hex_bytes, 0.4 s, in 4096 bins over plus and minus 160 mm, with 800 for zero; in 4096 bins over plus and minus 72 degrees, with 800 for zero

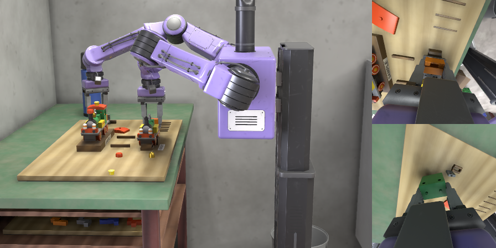R -361 439 2040, 0 100 0, 89 0 46, 56. L -131 444 1869, 0 100 1, 100 0 -8, 45. Base. Camera 526, 0 24 97, 100 2 0

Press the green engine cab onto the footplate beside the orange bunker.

7FD7F87F87FD7FB3CF82B8068008238027FA8005CF800800800
